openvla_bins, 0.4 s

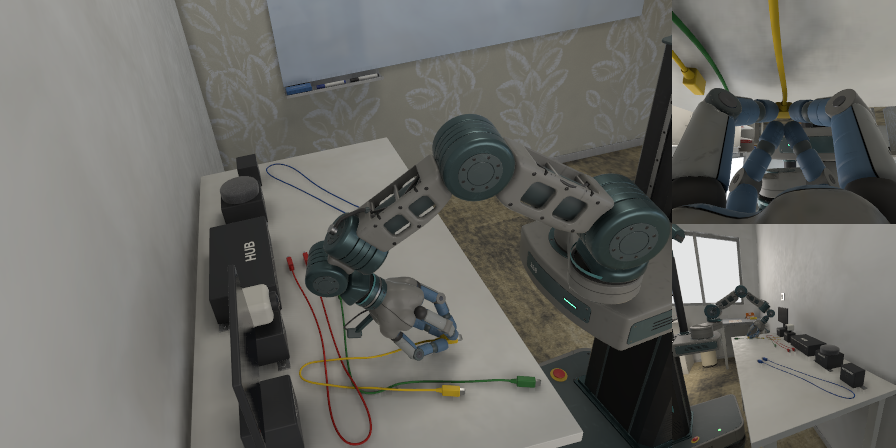R 197 195 942, 80 47 36, 40 -88 26, 15, tips 0 -21 155, 21 0 155, 0 12 158, -12 0 158. Base. Camera 778, -13 -81 -57

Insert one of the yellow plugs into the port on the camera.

120 110 129 123 98 107 0 128 128 128 128 128 128 128 128 128 128 128 128 128 128 128
